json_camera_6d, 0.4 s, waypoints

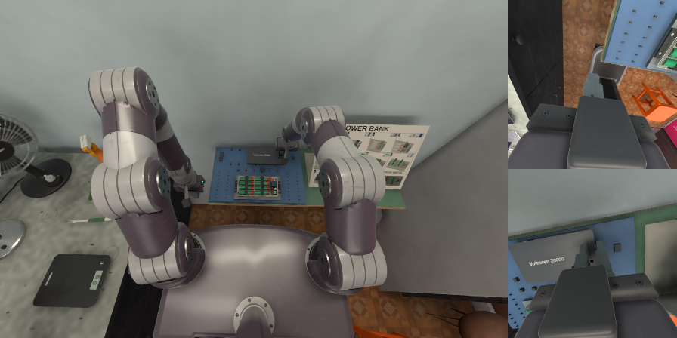R 145 -88 963, 1 21 98, 100 2 -1, 17. L -229 101 795, 0 50 87, 100 2 -1, 0. Base. Camera 1723, 0 -50 -86
{"right": {"position": [0.145, -0.088, 0.963], "rotation": [0.024, -0.978, 0.209, 1.000, 0.022, -0.013], "gripper": 0.017}, "left": {"position": [-0.229, 0.101, 0.795], "rotation": [0.023, -0.865, 0.501, 1.000, 0.018, -0.014], "gripper": 0.000}, "base": [0.000, 0.000, 0.000]}

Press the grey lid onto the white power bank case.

{"right": {"position": [0.145, -0.081, 0.974], "rotation": [0.025, -0.974, 0.224, 1.000, 0.023, -0.011], "gripper": 0.017}, "left": {"position": [-0.229, 0.102, 0.794], "rotation": [0.013, -0.867, 0.498, 1.000, 0.012, -0.005], "gripper": 0.000}, "base": [0.000, 0.001, 0.000]}
